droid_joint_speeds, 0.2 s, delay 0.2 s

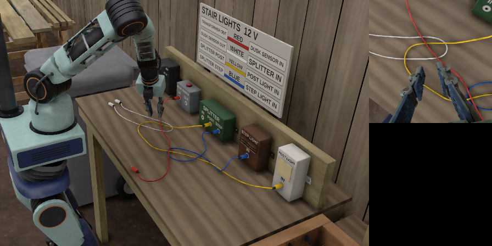R joints 53 46 67 133 -74 27 20, 439 91 949, 24 26 -94, 74 -67 0, 28. Torso joints 425. Base. Camera -215 -1240 1778, 44 74 -51, 87 -49 3

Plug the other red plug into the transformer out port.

[0.99, 0.47, 0.29, 0.15, 0.34, 0.54, -1.87, 0.80, 0.000, 0.000, 0.000, 0.00]
